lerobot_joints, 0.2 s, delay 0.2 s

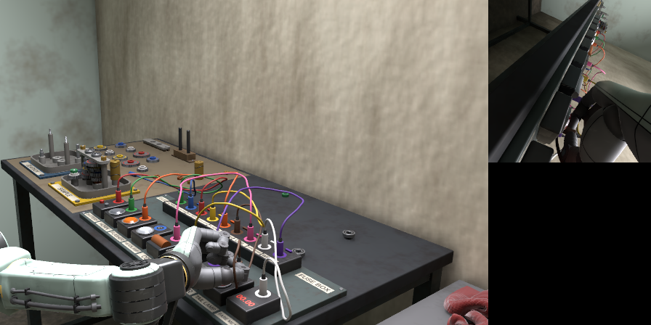R joints 94 14 87 83 -93 -157, 293 -525 62, 74 -63 -23, 66 75 7, 0, tips 20 44 128, 25 67 131, 8 54 76, -13 52 68. Torso joints 623. Base. Camera -471 -829 476, 89 36 -27, 38 -93 2
{"j1.pos": 94.4, "j2.pos": 14.1, "j3.pos": 87.5, "j4.pos": 82.5, "j5.pos": -93.0, "j6.pos": -157.5, "grip.pos": 0, "thumb_x.pos": 20.4, "thumb_y.pos": 43.6, "thumb_z.pos": 128.1, "index_x.pos": 24.7, "index_y.pos": 66.7, "index_z.pos": 131.1, "middle_x.pos": 7.9, "middle_y.pos": 53.6, "middle_z.pos": 76.2, "ring_x.pos": -13.5, "ring_y.pos": 51.6, "ring_z.pos": 67.5, "t1.pos": 623.3, "forward.pos": 0.0, "left.pos": 0.0, "turn_left.pos": 0.0}

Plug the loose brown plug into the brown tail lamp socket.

{"j1.pos": 94.2, "j2.pos": 22.1, "j3.pos": 76.5, "j4.pos": 84.0, "j5.pos": -104.1, "j6.pos": -161.2, "grip.pos": 0, "thumb_x.pos": 26.0, "thumb_y.pos": 66.8, "thumb_z.pos": 114.3, "index_x.pos": 30.3, "index_y.pos": 43.5, "index_z.pos": 115.0, "middle_x.pos": 7.9, "middle_y.pos": 53.6, "middle_z.pos": 76.2, "ring_x.pos": -13.5, "ring_y.pos": 51.7, "ring_z.pos": 67.5, "t1.pos": 624.0, "forward.pos": 0.1, "left.pos": 0.0, "turn_left.pos": 0.0}
